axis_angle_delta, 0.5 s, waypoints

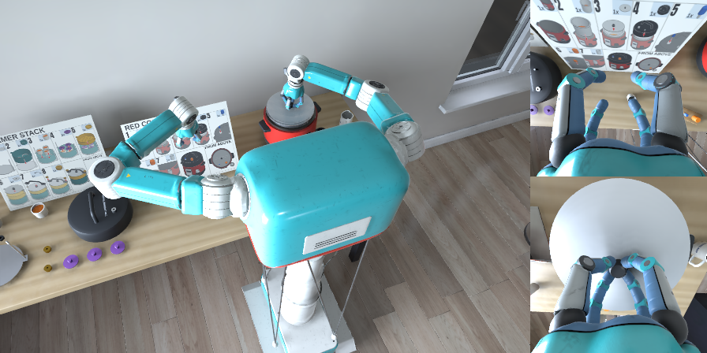R 580 -151 216, 17 3 -99, -67 -73 -14, 17, tips 0 -15 123, 14 0 122, 0 16 122, -17 0 122. L 452 302 321, 42 2 -91, 67 -68 29, 50, tips 0 32 123, 32 0 123, 0 -32 123, -31 0 123. Base. Camera -543 343 1356, 56 -19 -80, -33 -94 -1

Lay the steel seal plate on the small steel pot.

right position: -0.1 0.1 -0.7; rotation: 0.67 -0.67 0.33 0.1; gripper: 0.3; thumb: 0.0 2.5 -1.6; index: -3.2 -0.1 -2.4; middle: -0.1 -3.1 -2.3; ring: 3.2 -0.1 -2.3
left position: 0.0 0.0 0.0; thumb: 0.0 0.0 0.0; index: 0.0 0.0 0.0; middle: 0.0 0.0 0.0; ring: 0.0 0.0 0.0
base: 0.0 0.0 0.0
